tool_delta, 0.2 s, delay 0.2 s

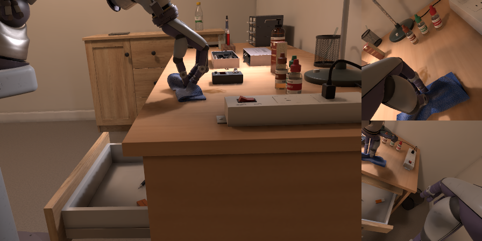R -337 -18 571, 0 100 0, 93 0 -36, 106, tips 16 -12 136, 28 115 137, 5 116 138, -18 116 134. L 10 160 772, -14 99 -3, -97 -14 -20, 0, tips 17 -48 135, 23 -63 139, 5 -60 138, -12 -54 134. Camera 942, -2 32 95, 100 5 0

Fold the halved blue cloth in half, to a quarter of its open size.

L504503506500499507501t503472486i498522491m500510495r500499500
